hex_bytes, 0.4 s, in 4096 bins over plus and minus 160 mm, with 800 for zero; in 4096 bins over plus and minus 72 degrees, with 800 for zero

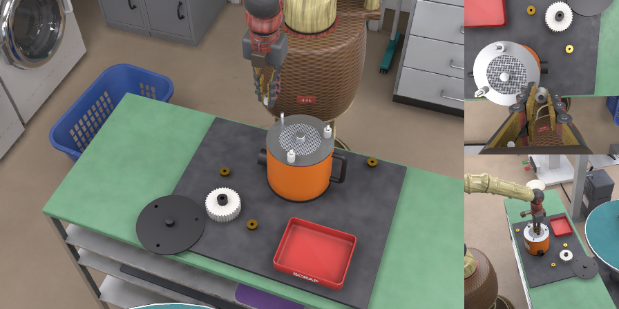R 16 980 972, 1 100 -1, -92 1 38, 16. Base. Camera 2124, -5 78 63, 100 7 0

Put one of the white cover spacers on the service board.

B4CC52863800800800FFF800800800
